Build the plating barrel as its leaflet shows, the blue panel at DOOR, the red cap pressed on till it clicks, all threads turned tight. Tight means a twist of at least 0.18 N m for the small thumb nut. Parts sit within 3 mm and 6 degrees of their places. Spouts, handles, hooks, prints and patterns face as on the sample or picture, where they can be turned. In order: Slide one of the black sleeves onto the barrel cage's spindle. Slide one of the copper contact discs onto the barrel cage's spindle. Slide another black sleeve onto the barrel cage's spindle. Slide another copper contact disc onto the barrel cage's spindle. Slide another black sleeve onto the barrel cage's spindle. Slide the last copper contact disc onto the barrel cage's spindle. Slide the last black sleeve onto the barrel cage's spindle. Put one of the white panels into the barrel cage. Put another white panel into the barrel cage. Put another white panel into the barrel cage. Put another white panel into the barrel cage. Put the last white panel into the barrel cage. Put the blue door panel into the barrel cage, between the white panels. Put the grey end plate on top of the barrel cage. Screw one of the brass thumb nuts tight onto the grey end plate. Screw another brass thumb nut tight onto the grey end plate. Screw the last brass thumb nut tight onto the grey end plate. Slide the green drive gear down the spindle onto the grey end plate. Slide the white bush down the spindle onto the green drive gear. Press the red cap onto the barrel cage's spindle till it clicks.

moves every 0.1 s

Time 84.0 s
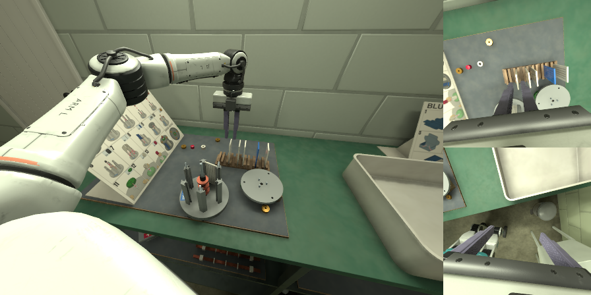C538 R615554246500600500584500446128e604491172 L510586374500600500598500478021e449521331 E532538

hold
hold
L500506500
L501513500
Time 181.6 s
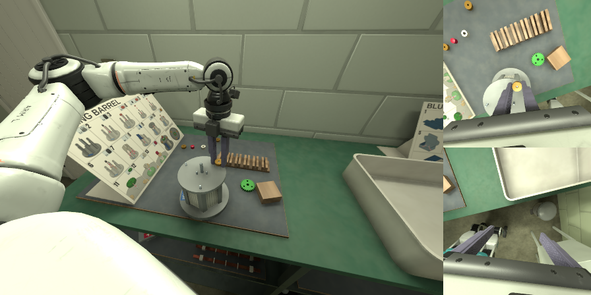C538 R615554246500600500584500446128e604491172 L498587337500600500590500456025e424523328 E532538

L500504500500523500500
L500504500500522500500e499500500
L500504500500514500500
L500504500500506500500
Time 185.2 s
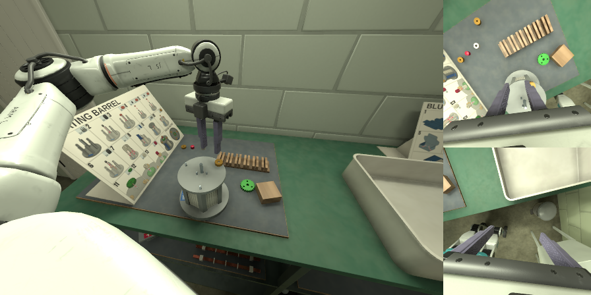C538 R615555246500600500584500446128e604491172 L490580348500600500588500453043e419523327 E532538

L475516534500466500500e489506497
L475517534500466501500e490505497
L475516533500466500500e492506498
R500500500 L474517533501467500500
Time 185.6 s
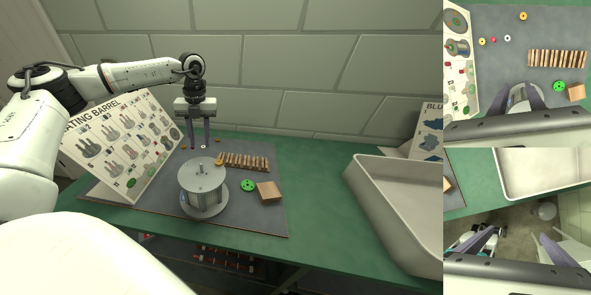C538 R615555246500600500584500446128e604491172 L478587363500600499600500504043e415526326 E532538

L475517534501467500500
L475517534500466500500
L475516534501466501500
L475516533501467501500
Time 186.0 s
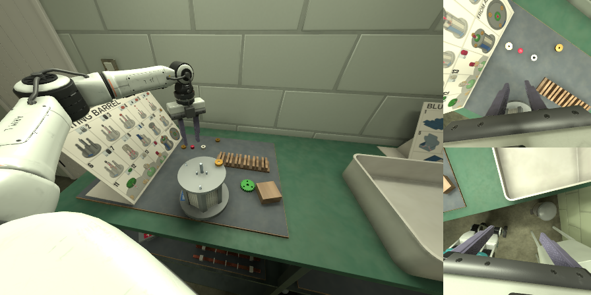C538 R615554246500600500584500446128e604491172 L467595379500600499584501554043e414529326 E532538

L476516533501467500500
L476517534501467500500
L475517534501467500500
L476519532501468500500
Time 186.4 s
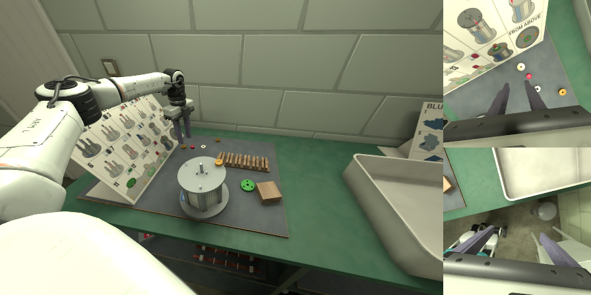C538 R615554246500600500584500446128e604491172 L456603394500600499547500588043e418532328 E532538

L479522529501471501500
L485522521501479501500
L493519511501490500500
L498512504501497500500
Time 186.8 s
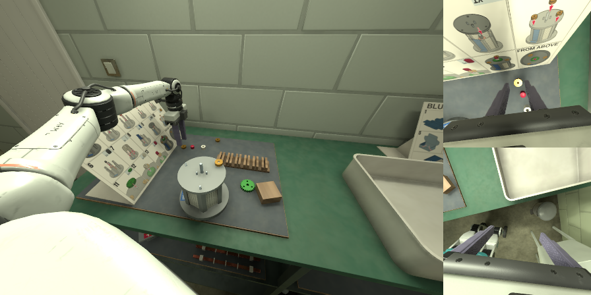C538 R615554246500600500584500446128e604491172 L451611401500600499522501598043e425537331 E532538

L500505501
hold
hold
L500500500
L502504500500501500500
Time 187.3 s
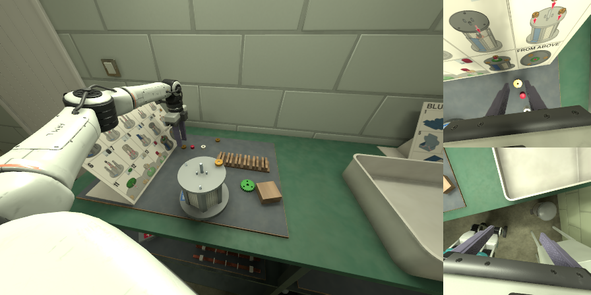C538 R615554246500600500584500446128e604491172 L451612401500600500522500598043e425538331 E532538

L503508501
L502513501500501500500
L501516500
L501513500
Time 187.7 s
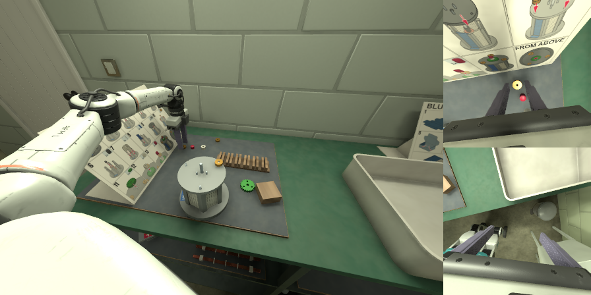C538 R615554246500600500584500446128e604491172 L451617401500600500523500597043e427540331 E532538

L500508500
L500504500
hold
hold
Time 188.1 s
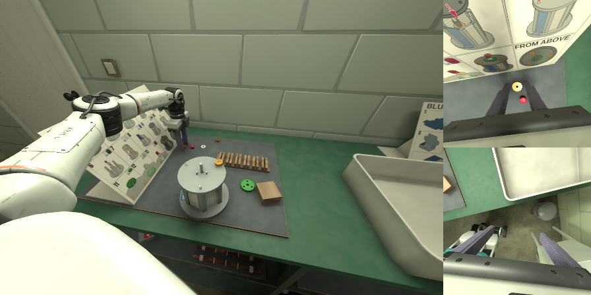C538 R615554246500600500584500446128e604491172 L451620401500600500523500597043e427541331 E532538

L500500500500500500476
hold
hold
hold
hold
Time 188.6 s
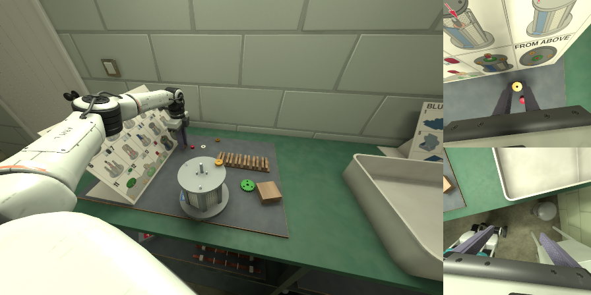C538 R615554246500600500584500446128e604491172 L451620401500600500523500597026e427541331 E532538

hold
hold
L500500500500500500490
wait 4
L500493500
L501485498500499500500e497488498
L504475489500493500500e485483495
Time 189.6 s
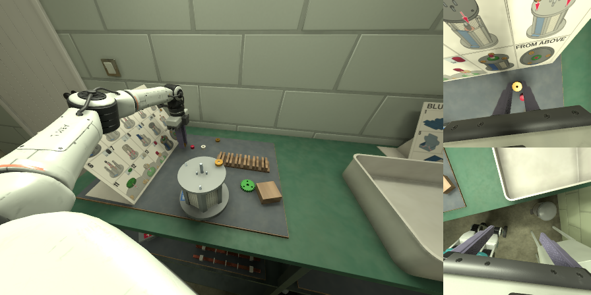C538 R615554246500600500584500446128e604491172 L452615400500600500521500598026e426539331 E532538

L506468479500485500500e474481490
L509468468500477499500
L512473459499472499500
L513475455499470500500
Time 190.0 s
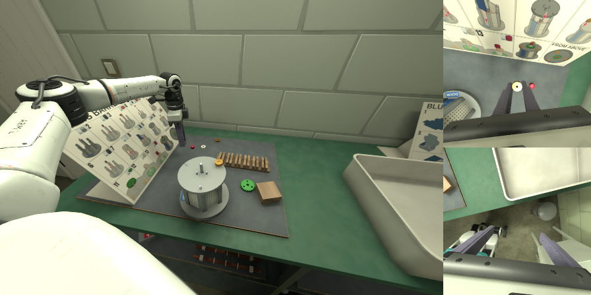C538 R615554246500600500584500446128e604491172 L456602385500600501485499599026e413532326 E532538

L514476455499469500500
L513476455498468500500
L513476455498468500500
L514475455499469500500
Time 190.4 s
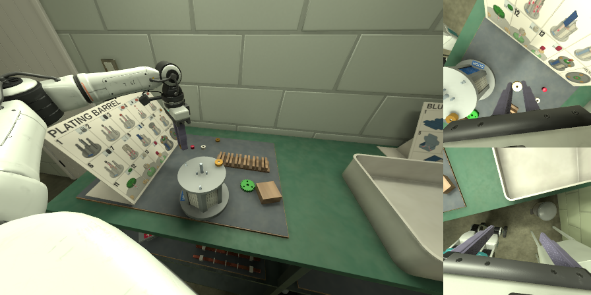C538 R615554246500600500584500446128e604491172 L461593368500600501446499584026e403529320 E532538

L514475455499469500500
L513476455499468499500
L514477455499469499500e495491494
L513481457498470500500
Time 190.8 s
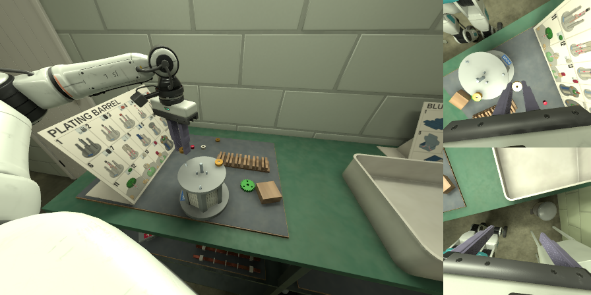C538 R615554246500600500584500446128e604491172 L467582348500600501413500550026e399527317 E532538

L512488462498473500500
L508500475499482500500
L504508489499492500500
L501508497
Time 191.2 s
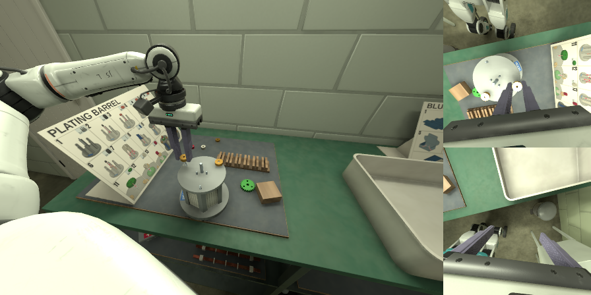C538 R615554246500600500584500446128e604491172 L470581336500600500403500524026e399526316 E532538

hold
hold
hold
L501501500
L501503500500499500500
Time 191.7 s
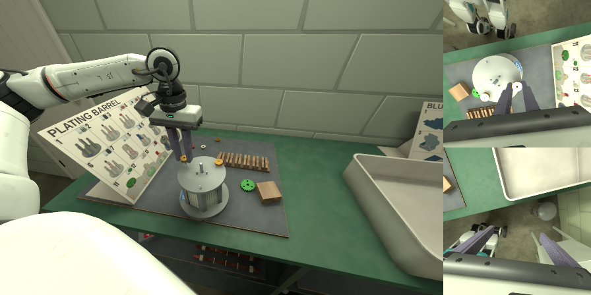C538 R615554246500600500584500446128e604491172 L471582336500600500403500524026e399526316 E532538

L500505500
L500506500
L500505500
L500505500
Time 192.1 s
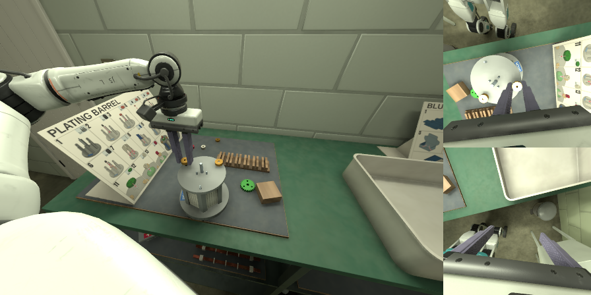C538 R615554246500600500584500446128e604491172 L471584336500600500403500523026e399527316 E532538

L500506500
L500506500
hold
hold
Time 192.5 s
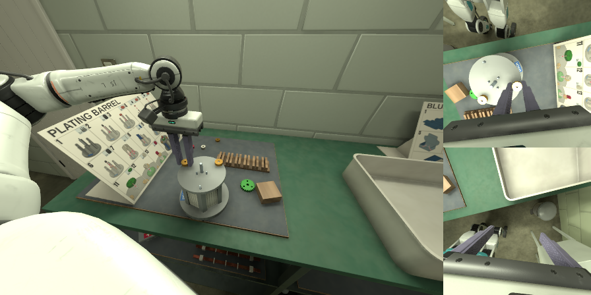C538 R615554246500600500584500446128e604491172 L471586337500600500403500523026e399527316 E532538

hold
L500501500500523500500
L500501500500545500500
L500501500500552500500e500500500
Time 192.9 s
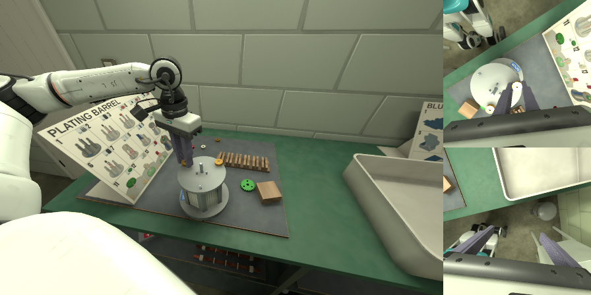C538 R615554246500600500584500446128e604491172 L471586336500600500416500554026e399528317 E532538

L500501500500552500500
L500501500500552500500
L500501500500552500500
L500501500500553500500e500500500
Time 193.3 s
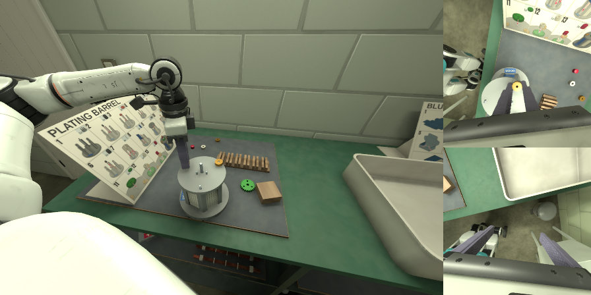C538 R615554246500600500584500446128e604491172 L471586336500600500480500598026e399529317 E532538

L500501500500553500500
L500501500500552500500
L500501500500552500500
L500501500500552500500e498500499
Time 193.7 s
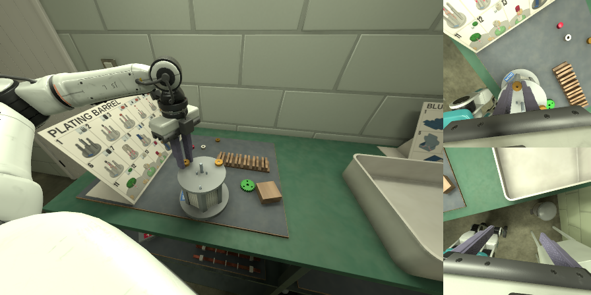C538 R615554246500600500584500446128e604491172 L471586336500600500556500583026e399529317 E532538

L500501500500552500500
L500501500500553500500
L500501500500553500500
L500501500500552500500
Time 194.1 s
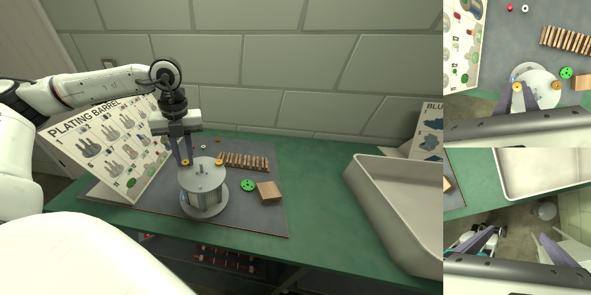C538 R615554246500600500584500446128e604491172 L471586336500600500599500516026e399530317 E532538

L500501500500552500500e501499500
L500501500500552500500
L500501500500552500500
L500501500500552500500
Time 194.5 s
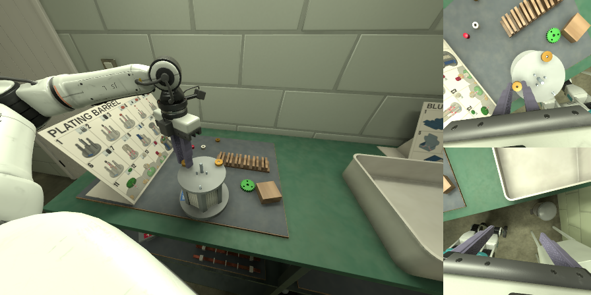C538 R615554246500600500584500446128e604491172 L471586336500600500574500433026e399530317 E532538

L500501500500549500500
L500501500500530500500e501498500
L500501500500510500500
hold
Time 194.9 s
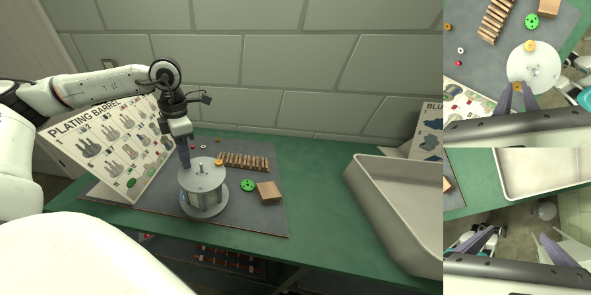C538 R615554246500600500584500446128e604491172 L471586336500600500545500411026e399530317 E532538

hold
L500501500500500500510
L500501500500500500508
hold
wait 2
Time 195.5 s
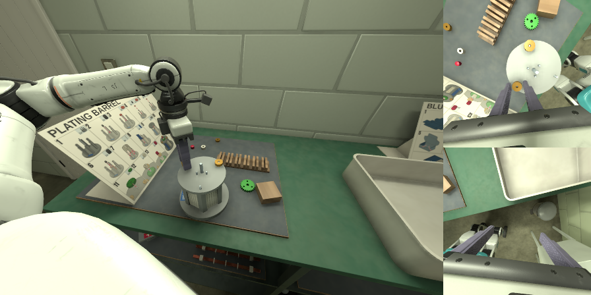C538 R615554246500600500584500446128e604491172 L471586336500600500545500411034e399530317 E532538

hold
L500500500500498500500
L500500500500492500500
L500500500500486500500
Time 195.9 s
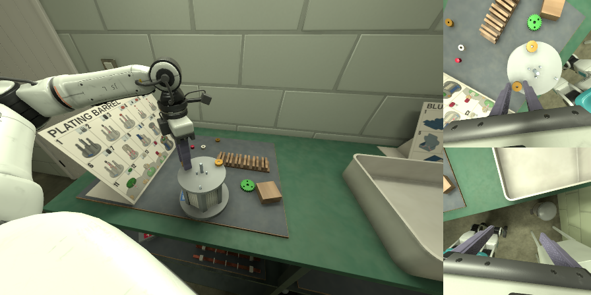C538 R615554246500600500584500446128e604491172 L471587336500600500552500415034e399530317 E532538

L500500500500484500500
L500500500500483500500
L500500501500483500500
L500500501500481500500
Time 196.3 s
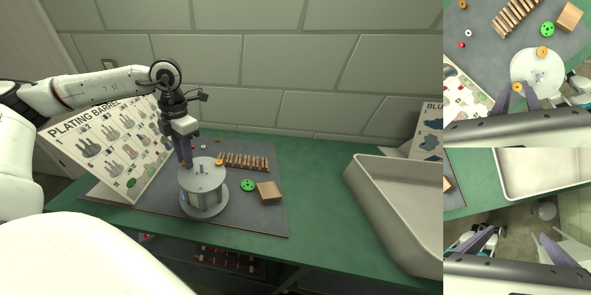C538 R615554246500600500584500446128e604491172 L471587336500600500570500429034e399530317 E532538

L500500500500469500500
L500500500500456500500
L500500500500450500500e500496499
L500500500500449500500
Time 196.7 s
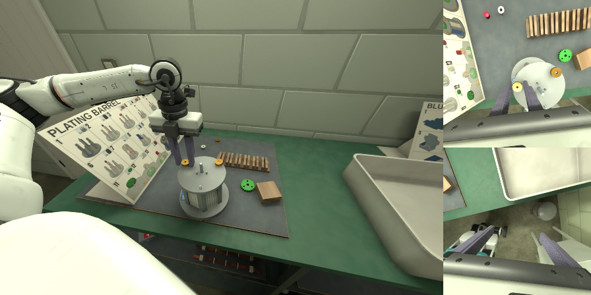C538 R615554246500600500584500446128e604491172 L471586337500600500598500481034e399530317 E532538

L500500500500449500500
L500500499499449500500
L500500500500449500500
L500500500500449500500e499497499
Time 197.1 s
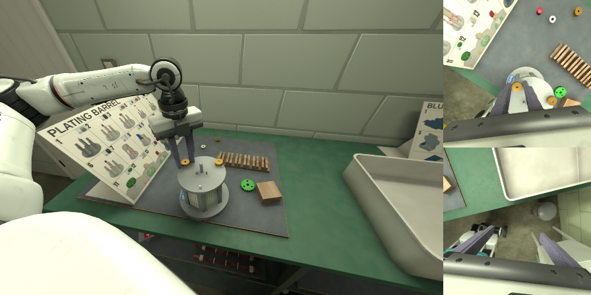C538 R615554246500600500584500446128e604491172 L471586337500600500583500556034e399529317 E532538

L500500500500449500500
L500500500500449500500
L500500500500449500500
L500500500500448500500e499497499
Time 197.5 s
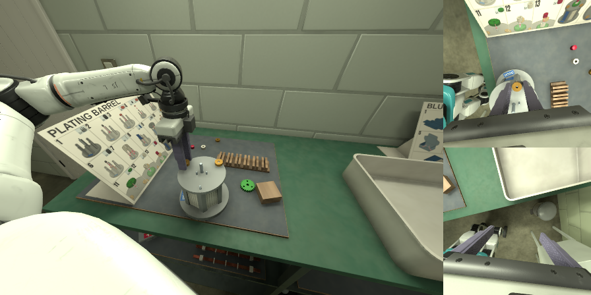C538 R615554246500600500584500446128e604491172 L471587337500600500509500600034e399529317 E532538

L500500500500448500500
L500500500500449500500
L500500500500449500500
L500500500501449500500
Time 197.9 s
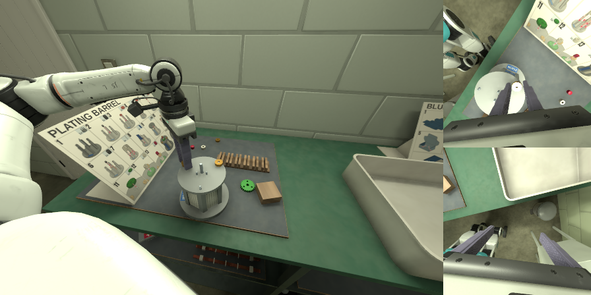C538 R615555246500600500584500446128e604491172 L471587337500600500436500577034e399529317 E532538

L500500500501449500500e498497498
L500500500500449500500
L501500500500449500500
L500500500500449500500
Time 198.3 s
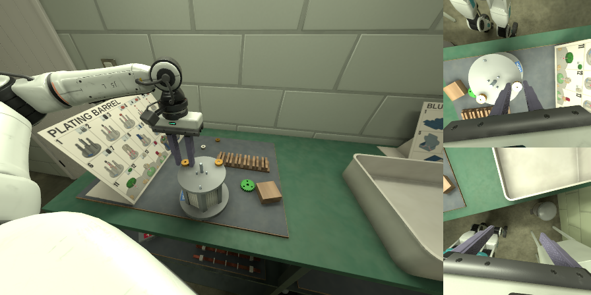C538 R615554246500600500584500446128e604491172 L471586336500600500400500509034e399528316 E532538

L500500500500449500500e499497499
L500500500500452500500
L500500500500471500500
L500500500500490500500
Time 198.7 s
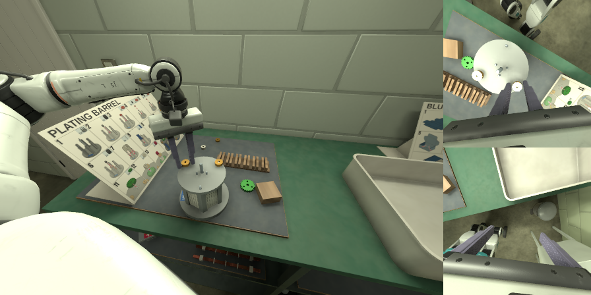C538 R615554246500600500584500446128e604491172 L471587336500600500411500455034e399527316 E532538

hold
L500500500500501500466
hold
L500500500500500500500
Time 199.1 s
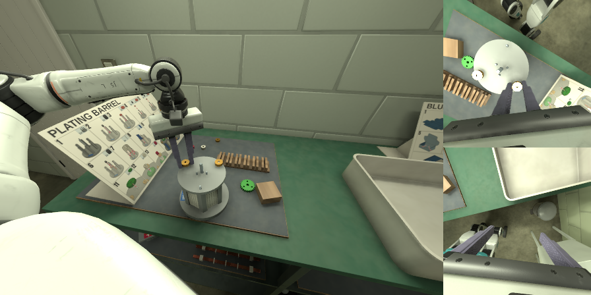C538 R615554246500600500584500446128e604491172 L471587336500600500411500455027e399527316 E532538

hold
L500500500500504500500
L500500500500522500500
L500500500500541500500
